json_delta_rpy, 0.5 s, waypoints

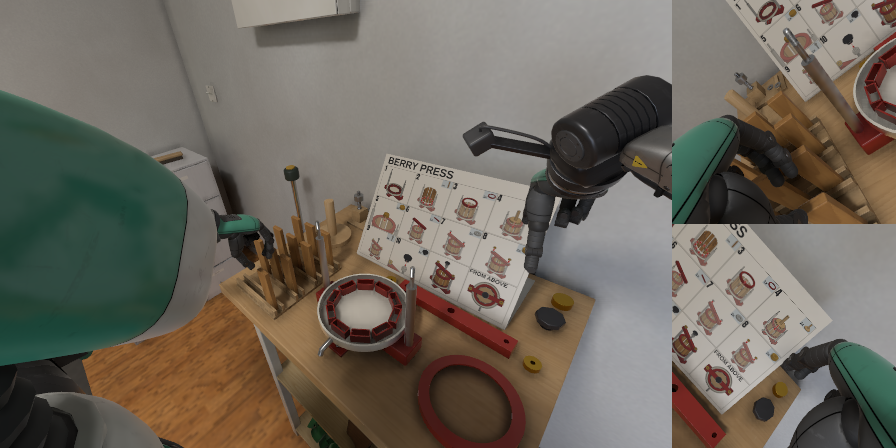R 559 -262 293, 0 0 -100, 100 -1 0, 96, tips 15 -12 123, 23 106 124, 6 106 125, -10 40 66, -21 39 60. L 483 234 163, 12 -3 -99, -95 27 -12, 27, tips 15 -26 124, 23 -67 125, 6 -68 125, -10 -40 66, -21 -39 60. Base. Camera 119 -205 580, 71 44 -54, 47 -88 -10

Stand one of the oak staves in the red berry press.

{"right": {"position": {"x": 0.0, "y": 0.2, "z": 0.0}, "rotation": {"roll": -0.2, "pitch": 0.1, "yaw": 0.5}, "thumb": {"thumb_x": -0.1, "thumb_y": 0.3, "thumb_z": 0.1}, "index": {"index_x": -0.1, "index_y": 0.1, "index_z": -0.1}, "middle": {"middle_x": 0.1, "middle_y": 0.0, "middle_z": 0.0}, "ring": {"ring_x": 0.0, "ring_y": 0.2, "ring_z": -0.1}, "little": {"little_x": 0.2, "little_y": -0.3, "little_z": 0.8}}, "left": {"position": {"x": -0.7, "y": -2.1, "z": -25.0}, "rotation": {"roll": 0.1, "pitch": 0.2, "yaw": 0.7}, "grip": 0.29, "thumb": {"thumb_x": -0.5, "thumb_y": 0.4, "thumb_z": 0.0}, "index": {"index_x": -0.2, "index_y": -0.4, "index_z": 0.0}, "middle": {"middle_x": 0.0, "middle_y": -0.2, "middle_z": 0.1}, "ring": {"ring_x": -0.1, "ring_y": 0.3, "ring_z": -0.8}, "little": {"little_x": 0.3, "little_y": 0.0, "little_z": 0.3}}, "base": {"forward": 0.0, "left": -0.1, "turn_left": 0.0}}
